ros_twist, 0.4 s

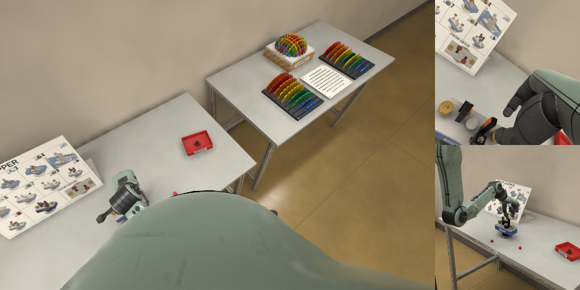R 438 303 165, 5 2 -100, 90 42 6, 12, tips 20 34 149, 21 77 150, 8 53 80, -13 50 73. Base. Camera 98 -9 988, 53 -8 -85, -15 -99 0

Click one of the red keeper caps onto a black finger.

twist: {linear: {x: 0.045, y: -0.171, z: 0.015}, angular: {x: -0.03, y: 0.04, z: 0.59}}
gripper: {position: 0.011}
thumb: {thumb_x: 0.000, thumb_y: 0.004, thumb_z: 0.000}
index: {index_x: 0.000, index_y: 0.000, index_z: 0.000}
middle: {middle_x: 0.000, middle_y: -0.001, middle_z: 0.015}
ring: {ring_x: 0.000, ring_y: 0.001, ring_z: 0.008}
cmd_vel: {linear: {x: 0.000, y: 0.000}, angular: {z: 0.000}}
